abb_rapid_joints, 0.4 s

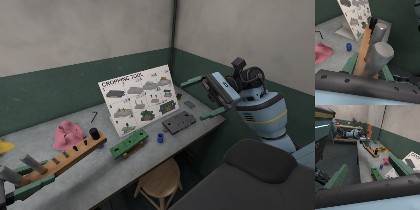R joints 30 47 28 121 -51 84 -63, 371 -297 322, 18 97 -15, 93 -12 35, 110. L joints 56 55 -33 120 -82 52 -35, 467 146 182, 25 -85 -46, -96 -28 -1, 50. Torso joints 425. Base. Head -32 39. Camera 177 -45 545, 66 -41 -63, -53 -85 0
T_ROB_R: MoveAbsJ [30.2,46.8,28.2,120.7,-51.2,83.7,-62.5], vmax, fine, tool0;
T_ROB_R: g_MoveTo 110.0;
T_ROB_L: MoveAbsJ [56.4,55.2,-33.2,120.2,-82.3,51.9,-34.9], vmax, fine, tool0;
T_ROB_L: g_MoveTo 49.9;
Set_torso [425.2];
Set_base [0.0,0.0,0.0];
Set_head [-32.0,39.1];

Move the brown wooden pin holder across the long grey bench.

T_ROB_R: MoveAbsJ [30.1,46.7,28.3,120.8,-51.1,83.7,-62.5], vmax, fine, tool0;
T_ROB_L: MoveAbsJ [56.6,44.4,-40.9,115.8,-85.3,53.8,-43.4], vmax, fine, tool0;
T_ROB_L: g_MoveTo 39.9;
Set_base [-0.1,0.0,0.0];
